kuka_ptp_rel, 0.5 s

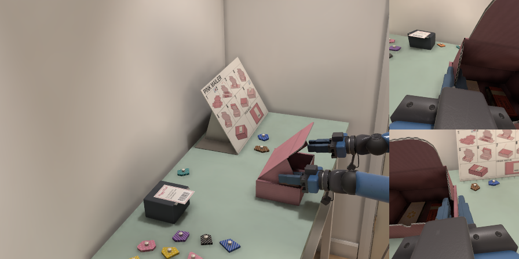R joints -34 -14 90 -103 -13 101, 488 6 107, 91 36 -19, 38 -92 8, 20. L joints -19 -23 92 -103 -39 112, 458 229 96, 94 32 -14, 32 -95 -2, 6. Torso joints 738. Base. Camera -292 1345 964, 64 -62 -45, -71 -70 -6

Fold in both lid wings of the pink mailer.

R: PTP_REL {A1 2.24, A2 -2.90, A3 8.68, A4 53.51, A5 0.19, A6 -61.16}
R: GRIP(37.1)
L: PTP_REL {A1 -0.16, A2 -0.09, A3 0.11, A4 0.03, A5 -0.17, A6 -0.02}
L: GRIP(3.1)
